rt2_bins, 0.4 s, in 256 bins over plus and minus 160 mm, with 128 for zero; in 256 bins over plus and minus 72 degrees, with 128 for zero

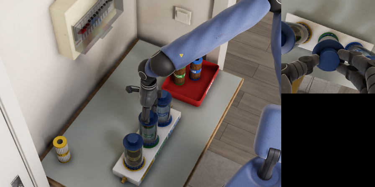R 569 75 1087, 1 0 -100, 70 -72 1, 33, tips 0 -28 176, 15 28 177, -15 27 178. Camera -287 648 2472, 54 -34 -77, -55 -84 -1

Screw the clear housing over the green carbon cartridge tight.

0 129 129 128 129 128 54 226 128 134 125 128 124 126 128 123 125
